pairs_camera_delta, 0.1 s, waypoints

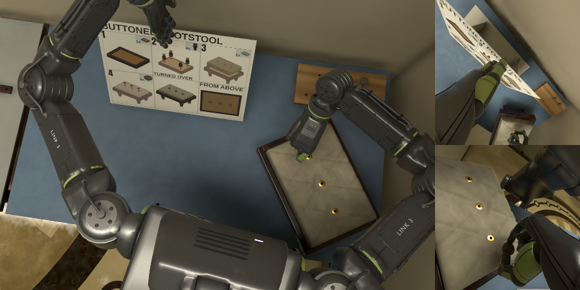R 229 -4 1071, 2 14 99, -44 89 -11, 10, tips 17 30 106, 18 65 108, 6 45 63, -10 43 56, -22 42 51. L -49 -281 910, 88 23 42, 44 -3 -90, 30, tips 55 -104 75, 27 -144 97, 4 -154 102, -18 -145 98, -40 -123 85. Base. Camera 1236, 0 -18 -98

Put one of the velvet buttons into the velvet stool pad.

R: position x=+3 y=+5 z=-3 rotation rx=-0.7 ry=-0.8 rz=-4.9 grip=-10 thumb thumb_x=+0 thumb_y=+5 thumb_z=-2 index index_x=+1 index_y=-5 index_z=-2 middle middle_x=+0 middle_y=+0 middle_z=+1 ring ring_x=+0 ring_y=+0 ring_z=+0 little little_x=+0 little_y=+0 little_z=+0 | L: position x=+0 y=+0 z=+0 rotation rx=-0.1 ry=+0.3 rz=+0.7 grip=+1 thumb thumb_x=-1 thumb_y=+0 thumb_z=-1 index index_x=+0 index_y=+1 index_z=+1 middle middle_x=+0 middle_y=+0 middle_z=+0 ring ring_x=+0 ring_y=+0 ring_z=+0 little little_x=+0 little_y=+1 little_z=+1 | base forward=+0 left=+0 turn_left=+0.0
